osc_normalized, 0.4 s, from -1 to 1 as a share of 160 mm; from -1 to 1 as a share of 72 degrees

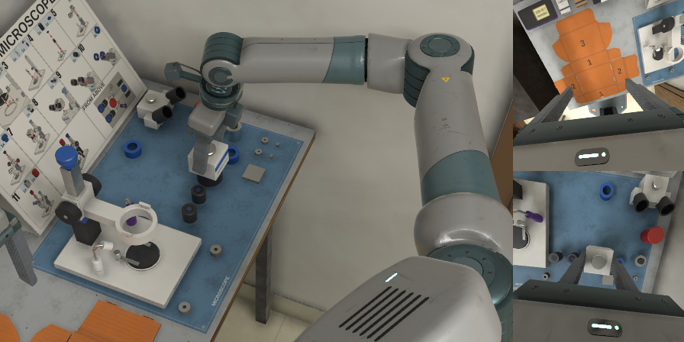R 631 -495 873, 17 2 -99, 15 -99 0, 58. L 589 32 1092, 0 0 -100, 0 -100 0, 128. Base. Camera 31 258 1969, 35 -54 -77, -84 -55 0

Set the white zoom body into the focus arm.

[0.053, 0.248, 0.390, 0.000, 0.000, 0.000, 0.26, 0.000, 0.000, 0.000, 0.000, 0.000, 0.000, -1.00, 0.000, 0.000, 0.000]
